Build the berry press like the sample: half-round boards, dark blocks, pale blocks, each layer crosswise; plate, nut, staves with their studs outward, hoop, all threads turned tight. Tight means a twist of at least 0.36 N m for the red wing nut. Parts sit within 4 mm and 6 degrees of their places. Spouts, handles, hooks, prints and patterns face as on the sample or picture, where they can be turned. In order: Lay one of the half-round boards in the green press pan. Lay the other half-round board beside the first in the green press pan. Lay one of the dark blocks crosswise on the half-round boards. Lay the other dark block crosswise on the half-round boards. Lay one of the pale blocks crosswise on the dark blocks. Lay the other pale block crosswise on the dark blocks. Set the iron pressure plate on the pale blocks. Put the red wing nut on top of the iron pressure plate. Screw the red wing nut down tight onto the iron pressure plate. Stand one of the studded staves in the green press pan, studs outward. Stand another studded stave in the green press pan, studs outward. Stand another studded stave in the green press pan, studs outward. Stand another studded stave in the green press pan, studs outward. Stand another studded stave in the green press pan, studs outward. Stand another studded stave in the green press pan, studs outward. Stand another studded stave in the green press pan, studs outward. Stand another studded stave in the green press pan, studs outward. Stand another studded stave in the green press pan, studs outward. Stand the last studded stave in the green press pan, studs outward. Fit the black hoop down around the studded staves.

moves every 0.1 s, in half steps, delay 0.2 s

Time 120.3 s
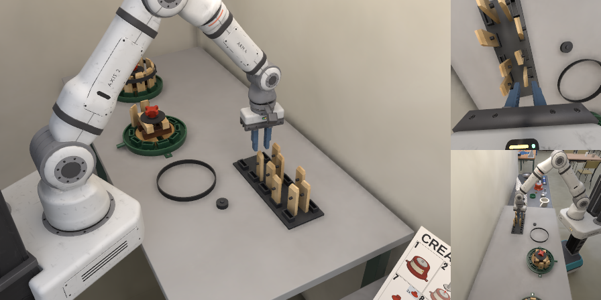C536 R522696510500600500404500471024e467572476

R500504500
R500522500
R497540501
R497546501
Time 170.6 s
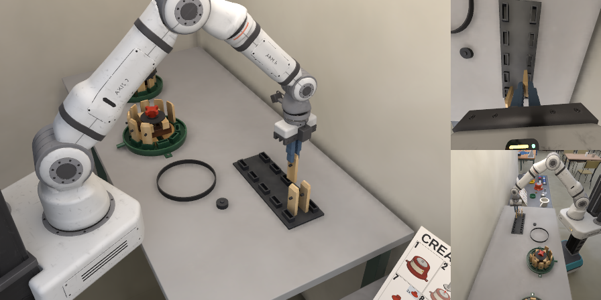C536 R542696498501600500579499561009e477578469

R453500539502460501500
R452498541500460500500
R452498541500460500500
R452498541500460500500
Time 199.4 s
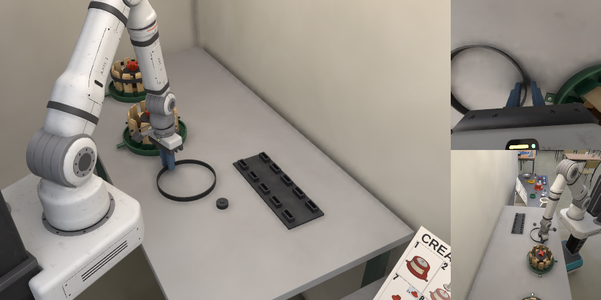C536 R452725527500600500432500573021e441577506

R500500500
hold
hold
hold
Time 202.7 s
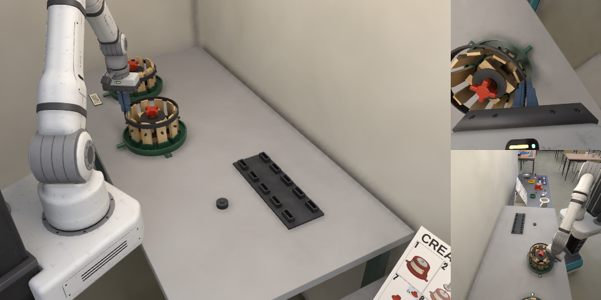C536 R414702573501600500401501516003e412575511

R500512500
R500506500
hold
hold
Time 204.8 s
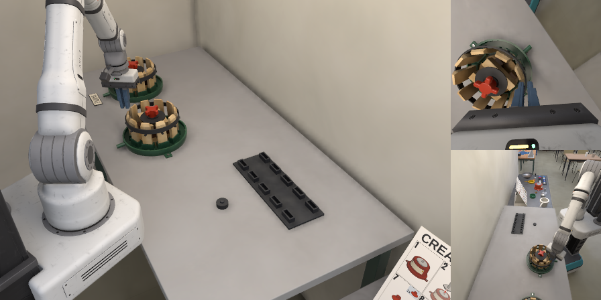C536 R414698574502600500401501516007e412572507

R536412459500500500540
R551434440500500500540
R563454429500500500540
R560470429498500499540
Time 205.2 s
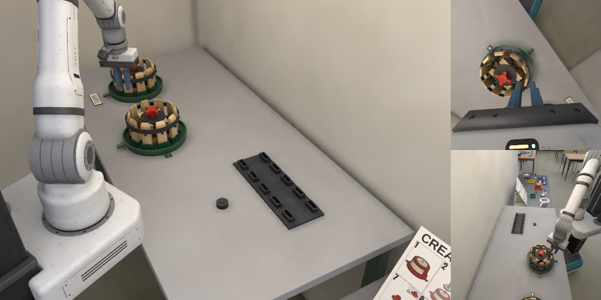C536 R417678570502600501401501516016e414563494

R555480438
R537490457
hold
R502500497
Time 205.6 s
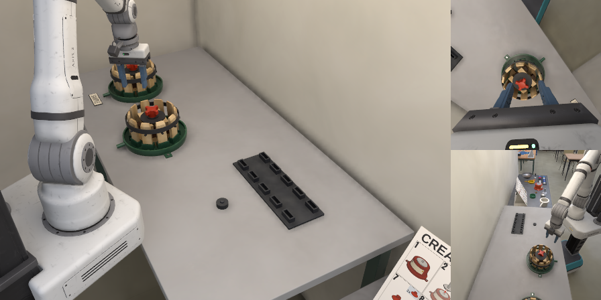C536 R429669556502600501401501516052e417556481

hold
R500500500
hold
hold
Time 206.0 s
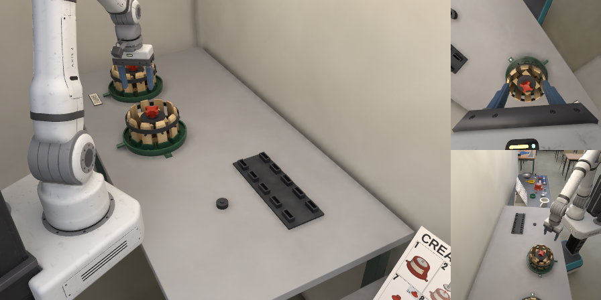C536 R432669553502600500401502516070e418555479

hold
hold
hold
hold
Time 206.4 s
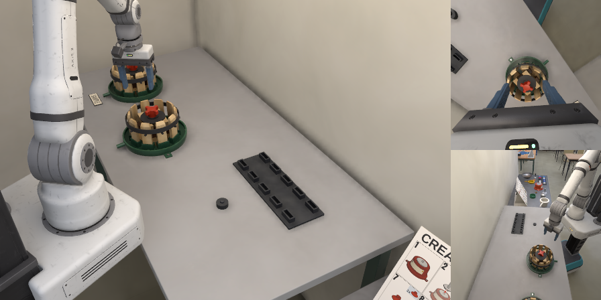C536 R432669553502600500401502516070e418555479

hold
hold
hold
hold
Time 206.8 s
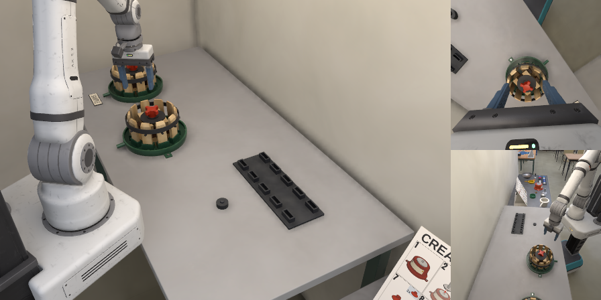C536 R432669553502600500401502516070e418555479

done
